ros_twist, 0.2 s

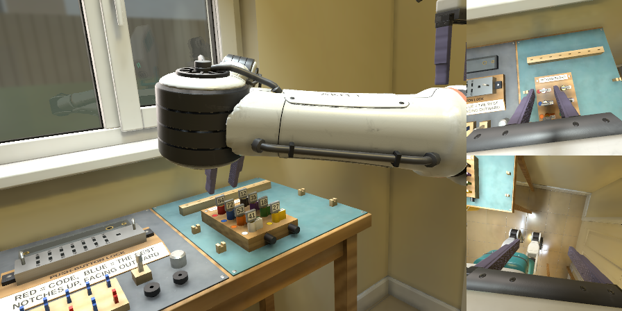R 304 -205 1145, 0 0 -100, 0 -100 0, 128. L 562 289 955, 40 -1 -92, 0 -100 1, 50. Base. Camera -37 627 1174, 83 -52 -22, -55 -83 -9

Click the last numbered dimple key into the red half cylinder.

right_twist: {linear: {x: 0.000, y: 0.000, z: 0.000}, angular: {x: 0.00, y: 0.00, z: 0.00}}
right_gripper: {position: 0.128}
left_twist: {linear: {x: -0.111, y: -0.063, z: 0.146}, angular: {x: -0.01, y: 0.18, z: 0.00}}
left_gripper: {position: 0.050}
cmd_vel: {linear: {x: 0.000, y: 0.000}, angular: {z: 0.00}}
